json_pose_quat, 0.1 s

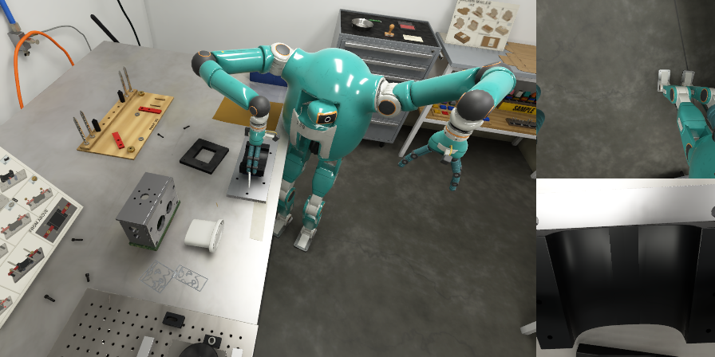R 378 -127 970, 0 -2 -100, 93 36 0, 126, tips 0 -81 141, 12 82 141, -12 82 141. L 352 435 1193, 0 1 -100, 0 -100 -1, 126, tips 0 75 145, 12 -74 147, -12 -74 147. Base. Camera 1122 287 1804, -60 -28 -75, -50 86 8
{"right": {"position": [0.378, -0.127, 0.970], "rotation": [0.006, 0.564, 0.826, -0.006], "gripper": 0.126, "thumb": [0.000, -0.081, 0.141], "index": [0.012, 0.082, 0.141], "middle": [-0.012, 0.082, 0.141]}, "left": {"position": [0.352, 0.435, 1.193], "rotation": [0.003, -1.000, 0.000, -0.002], "gripper": 0.126, "thumb": [0.000, 0.075, 0.145], "index": [0.012, -0.074, 0.147], "middle": [-0.012, -0.074, 0.147]}, "base": [0.000, 0.000, 0.000]}

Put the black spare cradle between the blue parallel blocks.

{"right": {"position": [0.378, -0.127, 0.963], "rotation": [0.007, 0.564, 0.826, -0.006], "thumb": [0.000, -0.058, 0.149], "index": [0.012, 0.066, 0.147], "middle": [-0.012, 0.064, 0.148]}}
